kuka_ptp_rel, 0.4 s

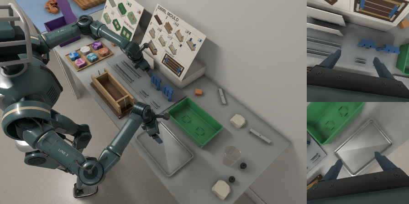R joints 72 54 -66 97 -114 86 48, 549 -300 139, 33 -5 -94, -14 -99 0, 98. L joints 97 18 -100 74 -102 80 78, 608 101 154, 33 13 -93, 35 -94 0, 98. Torso joints 415. Base. Camera 355 -800 1087, 19 57 -80, 95 -31 1

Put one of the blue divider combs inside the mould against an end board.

R: PTP_REL {A1 0.03, A2 -0.01, A3 0.00, A4 0.08, A5 -0.02, A6 0.06, A7 0.08}
L: PTP_REL {A1 -4.18, A2 -9.49, A3 -0.06, A4 -18.82, A5 -0.62, A6 -4.39, A7 -8.17}
